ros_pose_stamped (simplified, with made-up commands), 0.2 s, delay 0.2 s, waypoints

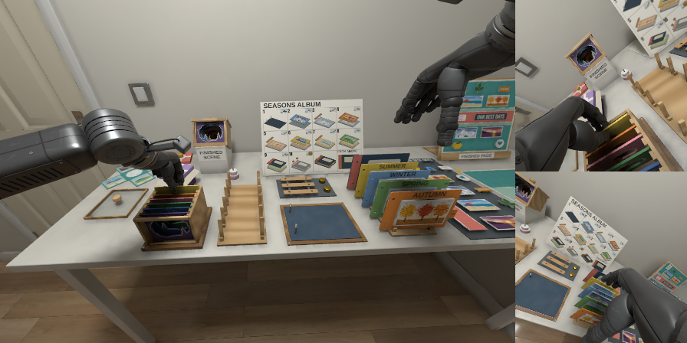R 531 -242 306, 0 0 -100, 100 0 0, 96, tips 15 -12 123, 21 106 124, 4 106 125, -13 107 122, -28 104 102. L 552 289 120, 4 2 -100, -99 -15 -5, 0, tips 15 -40 125, 24 -55 125, 6 -55 125, -10 -43 56, -22 -42 51. Base. Camera 183 11 417, 84 11 -54, 11 -99 -2
right_pose: {position: {x: 0.5305, y: -0.2419, z: 0.3062}, orientation: {x: -0.707, y: -0.707, z: 0.001, w: 0.001}}
right_gripper: {position: 0.0960}
right_thumb: {thumb_x: 0.0150, thumb_y: -0.0120, thumb_z: 0.1231}
right_index: {index_x: 0.0211, index_y: 0.1056, index_z: 0.1242}
right_middle: {middle_x: 0.0040, middle_y: 0.1063, middle_z: 0.1253}
right_ring: {ring_x: -0.0125, ring_y: 0.1067, ring_z: 0.1216}
right_little: {little_x: -0.0281, little_y: 0.1044, little_z: 0.1022}
left_pose: {position: {x: 0.5521, y: 0.2887, z: 0.1201}, orientation: {x: -0.760, y: 0.650, z: -0.012, w: 0.021}}
left_gripper: {position: 0.0000}
left_thumb: {thumb_x: 0.0155, thumb_y: -0.0401, thumb_z: 0.1247}
left_index: {index_x: 0.0244, index_y: -0.0547, index_z: 0.1254}
left_middle: {middle_x: 0.0064, middle_y: -0.0547, middle_z: 0.1253}
left_ring: {ring_x: -0.0103, ring_y: -0.0427, ring_z: 0.0557}
left_little: {little_x: -0.0220, little_y: -0.0421, little_z: 0.0512}
base: {forward: 0.0000, left: 0.0000, turn_left: 0.000}

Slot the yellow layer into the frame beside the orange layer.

right_pose: {position: {x: 0.5307, y: -0.2423, z: 0.3062}, orientation: {x: -0.707, y: -0.707, z: 0.001, w: 0.001}}
left_pose: {position: {x: 0.5518, y: 0.2897, z: 0.1315}, orientation: {x: -0.760, y: 0.650, z: -0.012, w: 0.021}}
left_gripper: {position: 0.0026}
left_thumb: {thumb_x: 0.0155, thumb_y: -0.0391, thumb_z: 0.1247}
left_index: {index_x: 0.0244, index_y: -0.0567, index_z: 0.1254}
left_middle: {middle_x: 0.0063, middle_y: -0.0567, middle_z: 0.1253}
left_ring: {ring_x: -0.0107, ring_y: -0.0421, ring_z: 0.0561}
left_little: {little_x: -0.0213, little_y: -0.0410, little_z: 0.0526}
base: {forward: -0.0002, left: 0.0002, turn_left: 0.000}
